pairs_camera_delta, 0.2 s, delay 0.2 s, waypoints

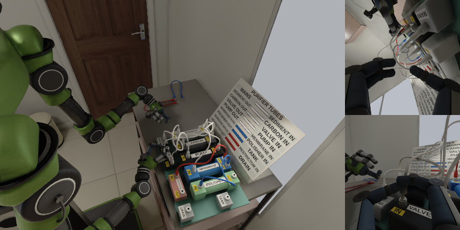R -45 148 982, 66 -70 29, 71 43 -56, 0, tips 0 -6 125, 12 -2 125, -12 13 132. L -42 39 1060, 43 67 -61, 62 27 73, 26, tips 0 22 130, 12 -21 131, -12 -21 130. Base. Camera 1757, 1 -72 -70

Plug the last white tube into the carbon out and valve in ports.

R: position x=+19 y=-11 z=+18 rotation rx=+1.2 ry=+9.1 rz=+0.7 thumb thumb_x=+0 thumb_y=+19 thumb_z=-15 index index_x=+0 index_y=-7 index_z=-5 middle middle_x=+0 middle_y=-24 middle_z=-15 | L: position x=-1 y=+0 z=+0 rotation rx=+0.2 ry=+0.1 rz=+0.1 grip=-1 thumb thumb_x=+0 thumb_y=+0 thumb_z=+0 index index_x=+0 index_y=+0 index_z=+0 middle middle_x=+0 middle_y=+0 middle_z=+0 | base forward=+0 left=+0 turn_left=-0.1
